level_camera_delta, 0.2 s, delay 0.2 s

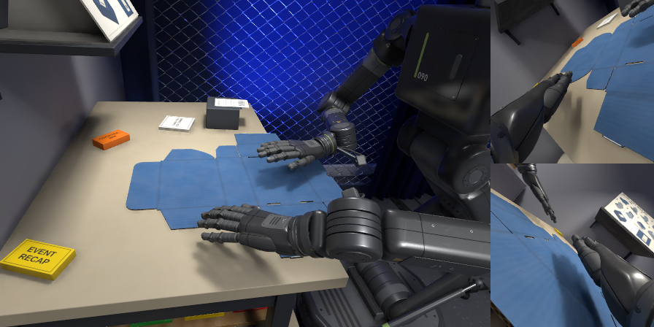R 128 436 684, -60 76 -24, -64 -64 -43, 30, tips 55 103 75, 26 143 97, 5 153 102, -18 145 98, -40 123 86. L 42 425 406, -22 96 18, 82 28 -50, 29, tips 55 -104 74, 27 -144 97, 5 -153 102, -18 -145 97, -39 -121 88. Base. Camera 1234, 4 50 86, 100 -8 0

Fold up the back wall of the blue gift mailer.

R513530474495496514501t500500500i500500500r500499501l500500500 L470512466505525512499t501500500i501500500m500500500r500500500l500498497 B500500500
